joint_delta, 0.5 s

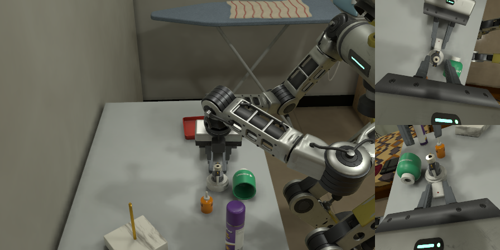R joints 31 7 -28 85 -112 68 -52, 498 56 19, 16 87 -47, 98 -18 0, 27. L joints 79 32 -70 81 94 -91 128, 506 108 107, -6 -33 -94, -98 18 0, 36. Torso joints 227. Base. Camera 662 963 769, -8 -83 -55, -99 11 -3

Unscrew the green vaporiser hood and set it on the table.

R499500501500501499499491 L514503474543465475542522 B500500500
